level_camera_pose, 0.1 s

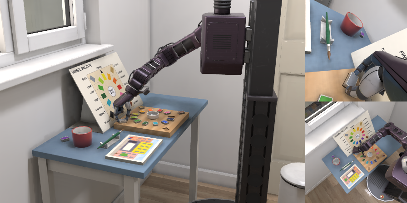R -135 580 1515, 0 100 0, -92 0 -39, 16, tips 13 20 105, 13 58 105, 6 38 53, -8 36 47, -18 35 42. Base. Camera 623, 0 31 95, 100 1 0
R466645629500600500408500461016t500500500i500500500m500500500r500500500l500500500 B500500500

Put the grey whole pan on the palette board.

R466646629500600500408500461000t501511497i502489498
